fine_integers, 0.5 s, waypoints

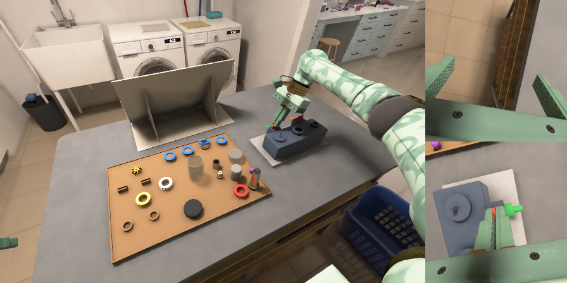R 552 -471 98, -1 38 -92, 100 1 0, 3. L 476 363 80, 42 0 -91, 0 -100 0, 110. Base. Head -25 44. Camera 162 -35 525, 65 -30 -70, -42 -91 0
55183,-47091,9796,-19959,-20153,-3917,284,47557,36309,7970,-30664,9,-6827,11000,0,0,0,-4368,7686

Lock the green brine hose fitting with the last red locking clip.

55164,-47068,8611,-19953,-20158,-3928,0,47554,36296,7977,-30666,9,-6827,11000,4,11,-1,-4366,7688
